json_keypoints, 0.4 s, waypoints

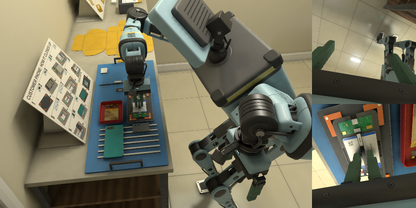R 429 -136 862, 0 0 -100, 98 -18 0, 13. L 279 425 1067, 0 0 -100, 0 -100 0, 110. Base. Camera 557 736 1662, -17 -72 -68, -96 27 -4
{"right": {"points": [428.6, -135.7, 981.9, 412.2, -132.7, 861.9, 444.9, -138.6, 861.9]}, "left": {"points": [279.0, 425.2, 1186.6, 278.9, 360.3, 1066.5, 279.0, 490.3, 1066.6]}, "base": [0.0, 0.0, 0.000]}

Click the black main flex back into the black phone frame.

{"right": {"points": [428.5, -135.6, 984.6, 418.6, -133.9, 864.6, 438.5, -137.5, 864.6]}, "left": {"points": [278.9, 425.3, 1186.6, 278.8, 360.4, 1066.6, 278.9, 490.4, 1066.7]}, "base": [0.0, -0.2, 0.000]}
